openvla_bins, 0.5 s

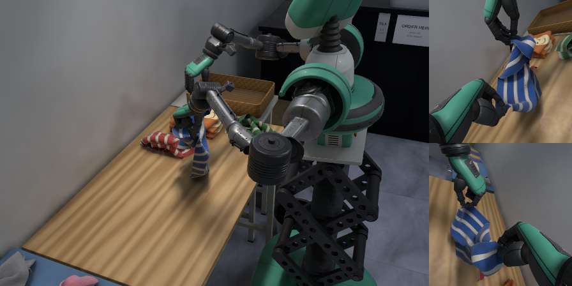R -55 -174 1512, 3 84 55, -90 26 -35, 0, tips 13 50 120, 20 60 126, 2 54 125, -12 50 122, -28 51 109. L -71 -30 1389, 3 84 54, 65 39 -65, 0, tips 16 -41 123, 17 -56 124, 7 -45 63, -10 -43 56, -22 -42 51. Base. Camera 978, -3 -84 -55

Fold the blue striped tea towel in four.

130 121 117 127 132 131 0 128 128 128 128 128 128 128 128 128 128 128 128 128 128 128 92 113 78 128 128 128 0 128 128 128 128 128 128 128 128 128 128 128 128 128 128 128 128 128 128
